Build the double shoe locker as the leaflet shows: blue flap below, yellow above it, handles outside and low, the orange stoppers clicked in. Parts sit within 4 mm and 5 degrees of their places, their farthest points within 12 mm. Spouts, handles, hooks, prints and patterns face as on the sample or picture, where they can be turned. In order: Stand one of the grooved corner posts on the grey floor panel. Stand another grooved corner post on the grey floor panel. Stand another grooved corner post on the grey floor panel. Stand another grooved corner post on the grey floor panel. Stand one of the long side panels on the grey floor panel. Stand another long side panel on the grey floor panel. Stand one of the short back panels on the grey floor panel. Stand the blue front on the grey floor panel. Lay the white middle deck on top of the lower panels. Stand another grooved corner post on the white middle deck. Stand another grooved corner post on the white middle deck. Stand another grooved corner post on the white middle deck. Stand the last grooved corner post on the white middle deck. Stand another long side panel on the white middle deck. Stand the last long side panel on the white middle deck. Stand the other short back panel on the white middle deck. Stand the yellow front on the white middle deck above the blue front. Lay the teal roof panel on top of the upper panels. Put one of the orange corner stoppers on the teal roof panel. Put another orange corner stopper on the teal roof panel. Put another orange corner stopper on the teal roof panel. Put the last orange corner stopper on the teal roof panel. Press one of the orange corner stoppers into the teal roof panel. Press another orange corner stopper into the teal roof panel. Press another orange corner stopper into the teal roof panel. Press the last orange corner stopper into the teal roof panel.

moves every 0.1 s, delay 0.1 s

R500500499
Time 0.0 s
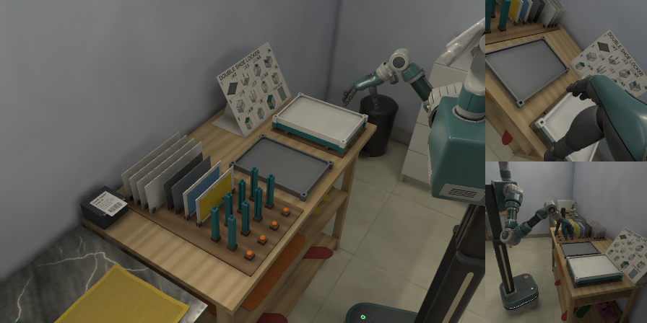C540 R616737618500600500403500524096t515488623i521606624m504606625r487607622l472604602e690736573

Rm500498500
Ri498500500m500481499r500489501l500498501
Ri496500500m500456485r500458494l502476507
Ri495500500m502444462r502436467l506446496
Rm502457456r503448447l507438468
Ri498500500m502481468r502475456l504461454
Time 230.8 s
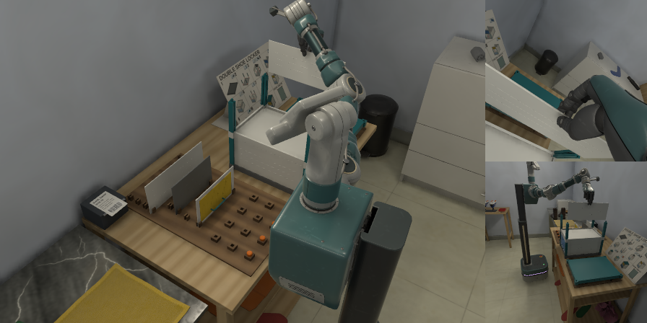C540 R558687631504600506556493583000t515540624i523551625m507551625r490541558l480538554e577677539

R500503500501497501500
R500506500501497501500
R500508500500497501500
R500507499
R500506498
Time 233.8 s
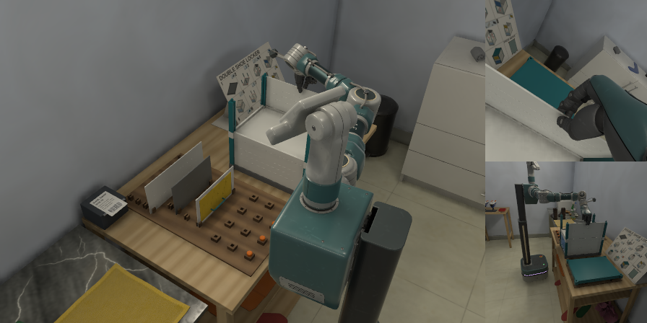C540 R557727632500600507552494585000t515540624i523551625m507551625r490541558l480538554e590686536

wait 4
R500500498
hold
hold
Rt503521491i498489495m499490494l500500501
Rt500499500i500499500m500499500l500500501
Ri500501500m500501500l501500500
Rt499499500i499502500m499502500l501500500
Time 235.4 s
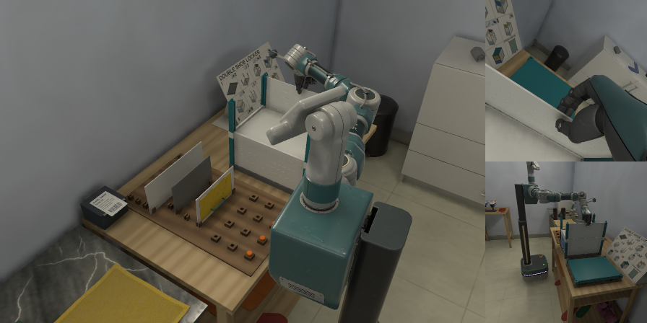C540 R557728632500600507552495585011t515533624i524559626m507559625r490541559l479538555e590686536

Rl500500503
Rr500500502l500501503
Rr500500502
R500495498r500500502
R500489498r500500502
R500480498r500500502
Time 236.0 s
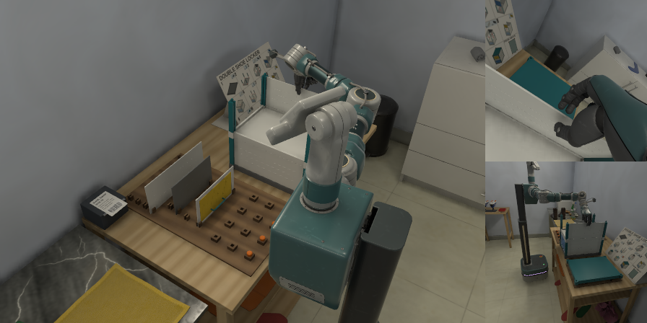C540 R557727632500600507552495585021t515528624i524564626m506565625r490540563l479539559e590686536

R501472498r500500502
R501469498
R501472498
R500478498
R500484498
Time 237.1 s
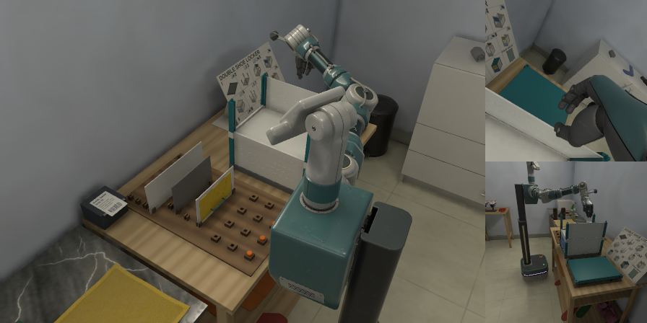C540 R557710632500600507552495585021t515528624i524564626m506565625r490540566l479539559e587684537

R501495498e498496501
R500488498e498489501
R500480498e498480501
R500473497e498476501
R500469497e497475501
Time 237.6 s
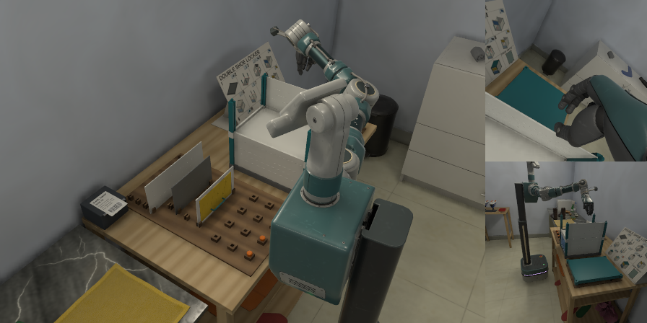C540 R557705632500600507552494585021t515528624i524564626m506565625r490540566l479539559e587680537

R501470498e496475501
R500473499e497476501
R500476498e498476501
R500476498e498476501
R501475498e498476501
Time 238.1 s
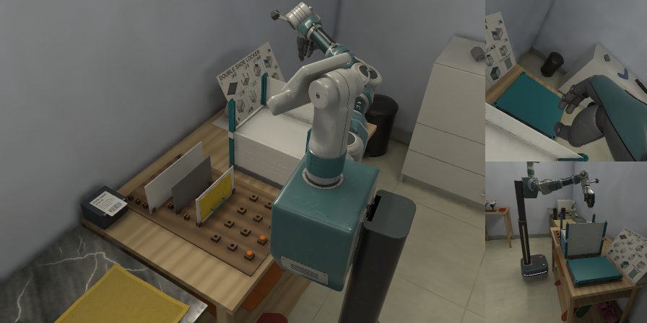C540 R557691632500600507552494585021t515528624i524564626m506565625r490540566l479539559e586667537

R501478498e499477500
R500484497e500479500
R500492497
hold
hold
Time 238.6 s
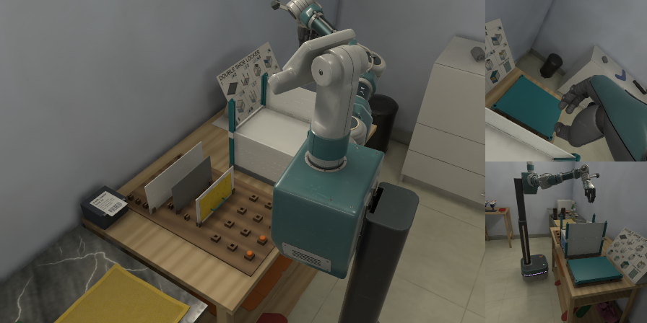C540 R557683632500600507552495585021t515528624i524564626m506565625r490540566l479539559e587656537

hold
hold
hold
R501498498 B499499505
B496497515
B493495528
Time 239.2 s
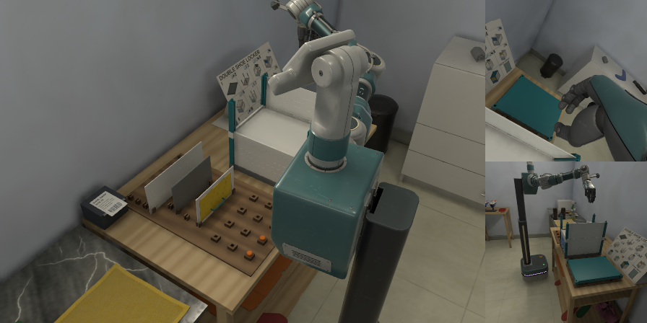C540 R556683632500600507552494585021t515528624i524564626m506565625r490540566l479539559e587657537

B490494539
B488492549
B485490559
B484488568
B482488574
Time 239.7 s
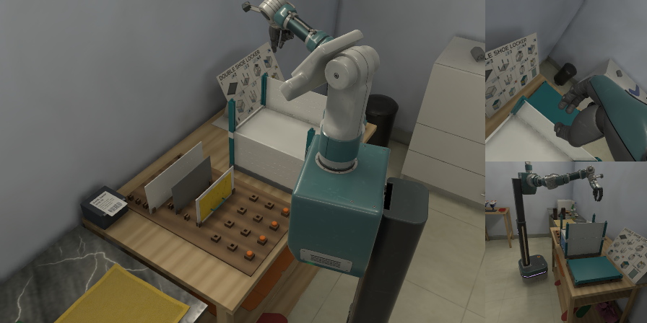C540 R527683631499600506537495593021t515528624i524564626m506565625r490540566l479539559e575657542

B481487579
B480486582
B480485583
B480485583
B481486581
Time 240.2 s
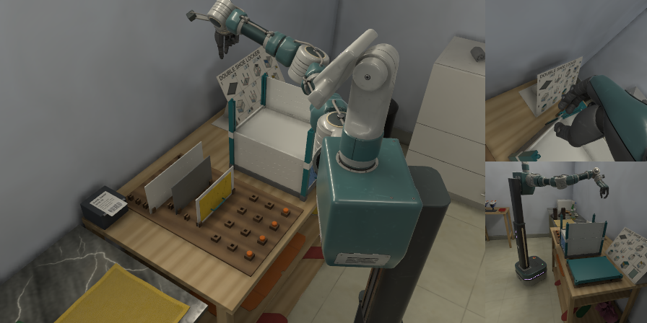C540 R478683617497600506509494599021t515528624i524564626m506565625r490540566l479539559e550657545

B482487577
B483488571
B485489564
B487491555
B489493545
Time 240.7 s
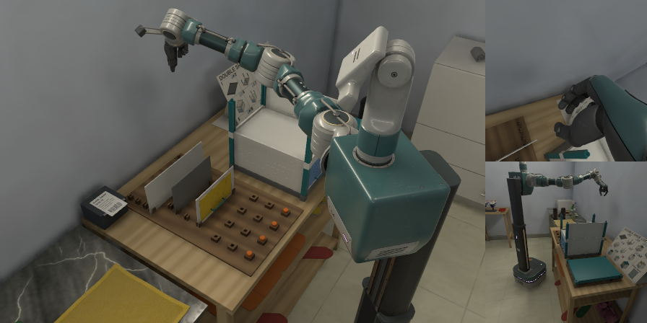C540 R439683594496600505483494598021t515528624i524564626m506565625r490540566l479539559e526657542

B491495534
B494496523
B497498511
hold
hold
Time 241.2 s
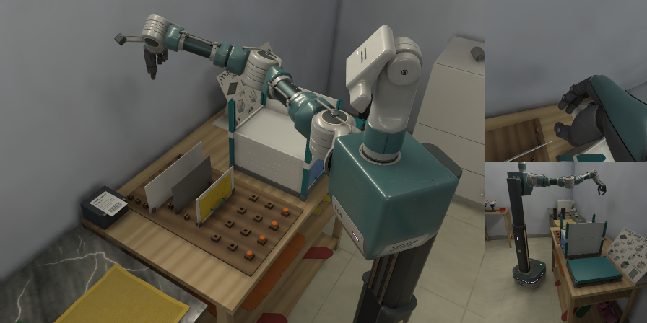C540 R427683583495600504475494597021t515528624i524564626m506565625r490540566l479539559e516657539

hold
hold
R504508497500497500500t500498500i500502499m500502500
R506519496499493499500t500494500i500507499m500506500
R509533494499488498500i500507500
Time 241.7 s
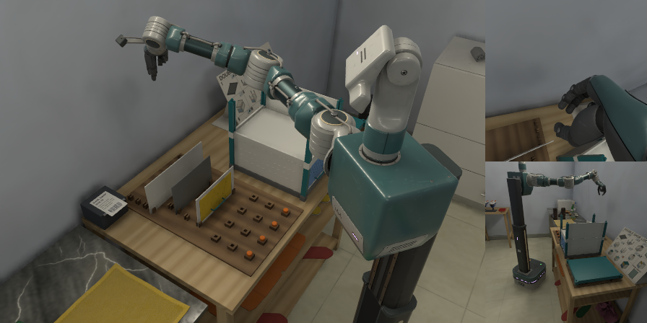C540 R427685582495600504472495596023t515528624i524565625m506566625r490540566l479539559e518657539

R510542492499484498500
R511548491499482498500
R511550490498481498500
R511551490498481498500
R511552490498481498500
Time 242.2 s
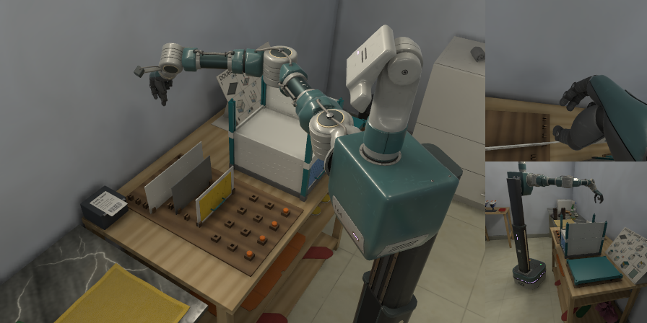C540 R432709579499600501445498584034t515523624i524571625m506571625r490540566l479539559e530657544

R511552490498482499500
R510553491498483499500
R509553492498485499500
R507553494499487499500
R505553494499490499500
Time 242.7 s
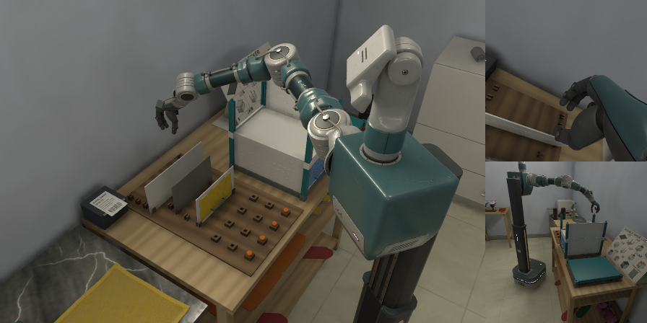C540 R436737575502600498423502564034t515523624i524571625m506571625r490540566l479539559e533656545

R504552495500493499500
R503545496500496500500
R502537498500498500500
R502526498
R502517498
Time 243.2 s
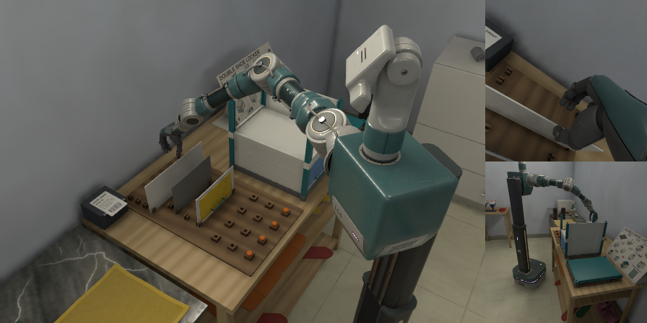C540 R437760574503600498417504556034t515523624i524571625m506571625r490540566l479539559e524662542

R502508498
hold
hold
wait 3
R503498497
hold
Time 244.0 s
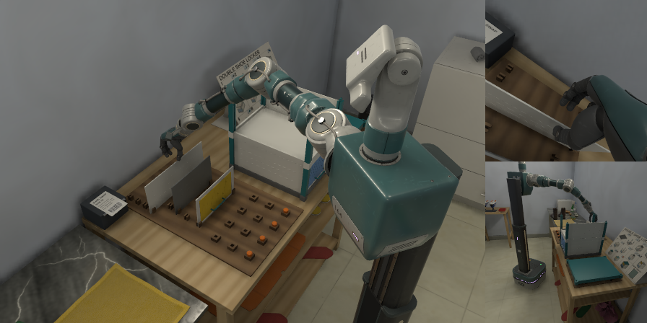C540 R437764574503600498417504556034t515523624i524571625m506571625r490540566l479539559e521664540

R503498497
hold
hold
R502505497500499500500t500502500i500497500m500497500
R503512497t500504500i500495500m500495500
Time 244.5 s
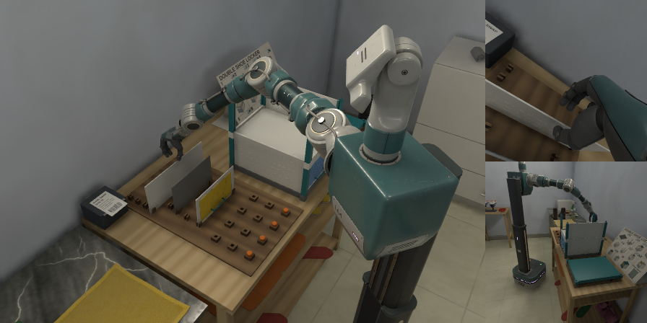C540 R438764573503600498417504556034t515523624i524571625m506571625r490540566l479539559e521664541

R503518496i500495500
R502519496t500504500i500495500m500495500
R502515497501499501500i500495500m500495500
R502510497t499503500i500495500m500495500
R503504497t499503500i500495500m500495500
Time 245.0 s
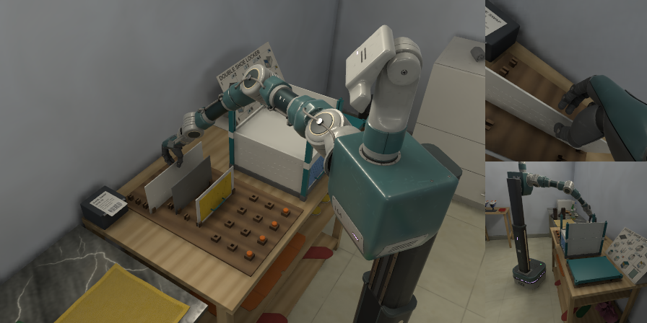C540 R438773573503600498416503555021t516528624i524564626m506563625r490540566l479539559e517668538

Rt500503500i500495500m500495500
Rt500503500i500494500m500495500
Rt500504500i500494500m500495500
Rt500504500i500494500m500495500
Rt500504500i500494500m500495500
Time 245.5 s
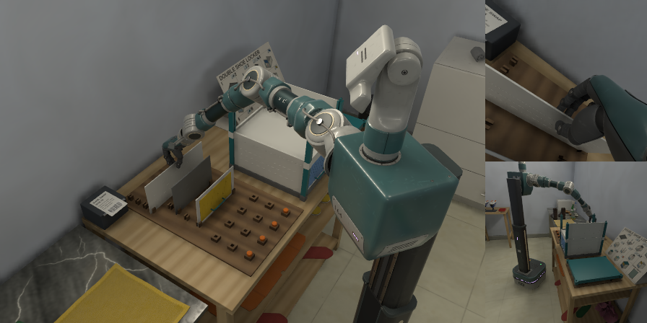C540 R438774573503600498416503555008t515532624i524556626m506556625r490540566l479539559e517669538

Rt500504501m500495500
Rt500504500
Rt500501500i500497499m500499500
Rt502516494i497491496m499493496r500500499l500500499
Rt504530486i495484493m499486491r500500497l500500497
Rt506540476i493479489m498481487
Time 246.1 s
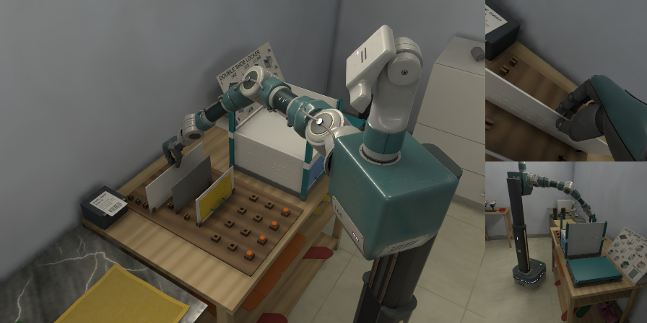C540 R438774573503600498416503555000t515536625i524550626m506551625r490540566l479539559e517669538

Rt506539478r500500497
Rt505539477r500500497l501501498
Ri492479489l501501498
Rr500500497l501501498
Rt505538478r500500497l500500498
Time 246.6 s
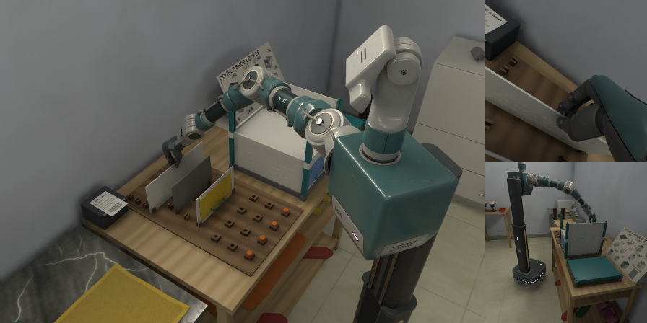C540 R438774573503600498416503555000t515538624i524550625m506550625r491540561l479540555e517669538

hold
Ri493478489l501498500
hold
hold
hold
hold
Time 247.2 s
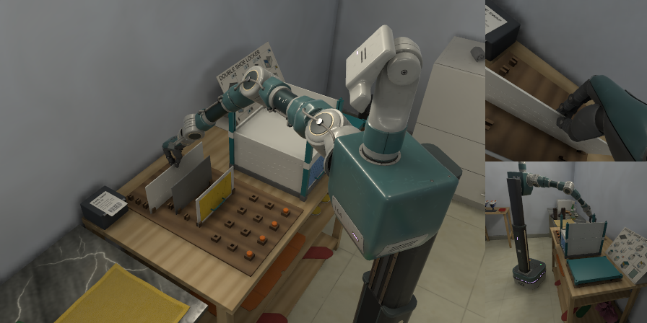C540 R438774573502600498416503555000t515538624i524550626m506550624r491540558l480539554e517669538

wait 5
R503491496
R503482496
R503472497
R504465497
R504456496499500499500
R503449496
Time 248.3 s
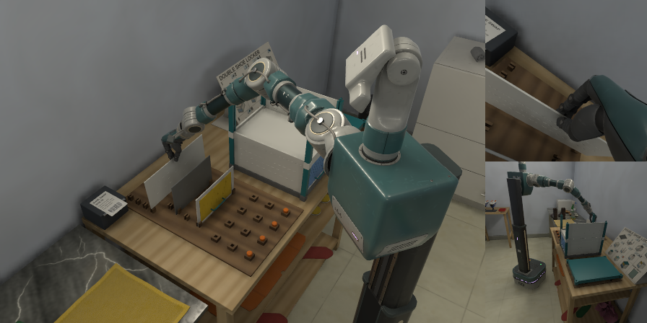C540 R438764573502600499416503555000t515538624i524549625m506550624r491540558l480539554e522664541

R502445497
R502444498e524489508
R502444498e522494507
R502444498
R504444499500502500500
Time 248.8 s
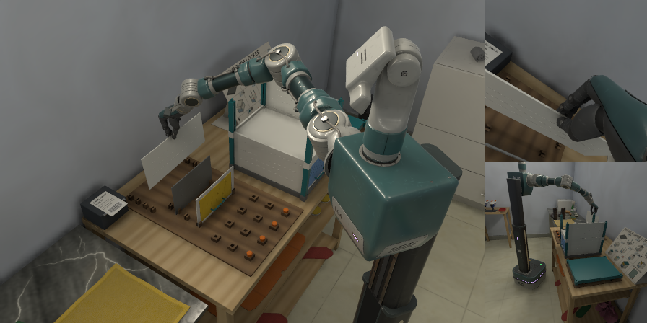C540 R438737572503600498416504555000t515538624i524549625m506550624r491540558l480539554e535656545

R508445499500503500500
R516447500500507500500
R524451501501512500500
R532460503501516500500e526494502
R536469503501518500500e527494501
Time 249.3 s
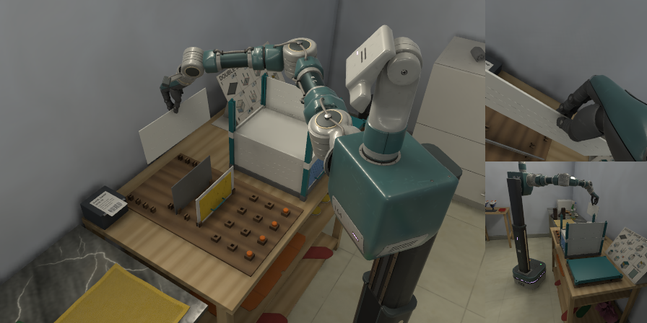C540 R444710573503600499422503563000t515538624i524549625m506550624r491540558l480539554e546652547

R538478503501519500500e524496501
R537484503501519500500e523495500
R537489503501519500500e521494499
R537491503501519500500
R537491502502519500500
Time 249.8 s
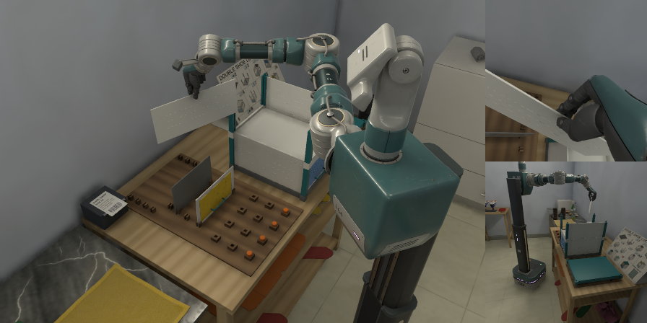C540 R462699575502600500447501585000t515538624i524549625m506550624r491540558l480539554e560649547

R537490502502519500500
R537491502501519499500
R537491503501519500500
R536491503501519500500
R537491503501519500500
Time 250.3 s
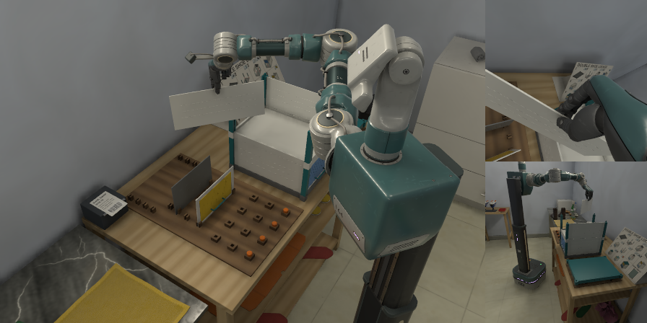C540 R481694578501600502478499598000t515538624i524549625m506550624r491540558l480539554e571645545

R537491502501519499500
R536491502501519499500
R536491502501519500500e514498495
R536491503502519500500e515500495
R536491503502519500500e513499495
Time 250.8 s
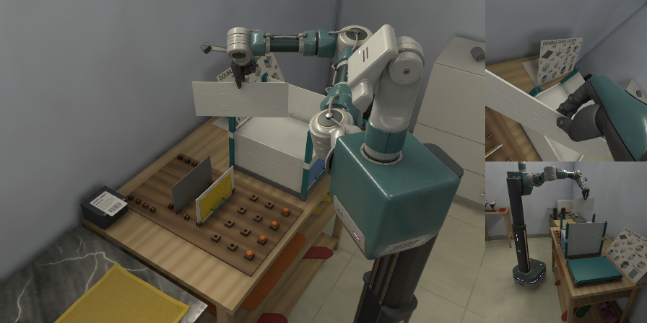C540 R500690580502600503512497599000t515538624i524549625m506550624r491540558l480539554e581642542

R536490503501519499500
R535491502501518499500
R534491502501518500500
R530493501501516500500
R524495501501513500500e508491494
